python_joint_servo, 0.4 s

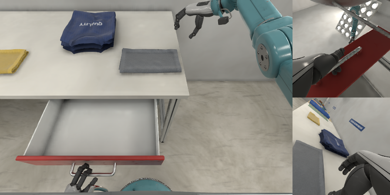R joints 90 9 -27 15 73 -67 -66, 733 -163 961, 15 21 -97, 55 80 26, 57, tips 15 11 124, 21 83 126, 4 83 126. L joints -5 46 -77 78 -124 -84 152, 222 222 668, 79 -34 -51, -47 20 -86, 0, tips 65 -95 80, 23 -76 105, 4 -84 111. Torso joints 257. Base. Head 0 56. Camera 160 0 1299, 56 0 -83, 0 -100 0
right.servo_j([1.577, 0.150, -0.463, 0.256, 1.281, -1.175, -1.144])
right.gripper.move(0.057)
right.move_thumb(0.015, 0.011, 0.124)
right.move_index(0.021, 0.083, 0.126)
right.move_middle(0.004, 0.083, 0.126)
left.servo_j([-0.084, 0.807, -1.345, 1.356, -2.156, -1.470, 2.659])
left.gripper.move(0.000)
left.move_thumb(0.065, -0.095, 0.080)
left.move_index(0.023, -0.076, 0.105)
left.move_middle(0.004, -0.084, 0.111)
torso.move(0.257)
base.move(0.000, 0.000, 0.000)
head.move(0.001, 0.978)

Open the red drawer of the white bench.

right.servo_j([1.582, 0.147, -0.463, 0.243, 1.282, -1.173, -1.151])
right.move_index(0.021, 0.082, 0.126)
left.servo_j([-0.099, 0.859, -1.340, 1.455, -2.161, -1.470, 2.613])
left.move_thumb(0.064, -0.096, 0.080)
left.move_index(0.023, -0.079, 0.105)
